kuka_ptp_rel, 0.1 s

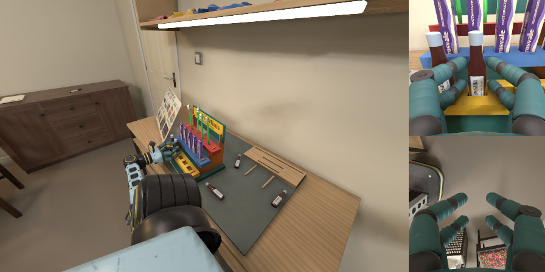R joints 21 115 -20 97 113 -89 72, 363 -526 272, 1 -2 -100, 28 -96 2, 24, tips 19 -20 131, 19 20 131, -19 20 131, -19 -20 131. L joints -17 23 101 63 103 -87 -4, 145 717 105, 97 24 -1, 24 -97 -4, 25, tips 19 20 130, 19 -21 130, -19 -23 130, -19 24 131. Torso joints 664. Base. Head 70 34. Camera 81 83 603, 28 78 -56, 94 -34 0

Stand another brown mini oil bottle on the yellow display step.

R: GRIP(24.1)
L: PTP_REL {A1 -0.08, A2 0.03, A3 0.08, A4 -0.16, A5 0.05, A6 -0.09, A7 -0.09}
L: GRIP(27.5)
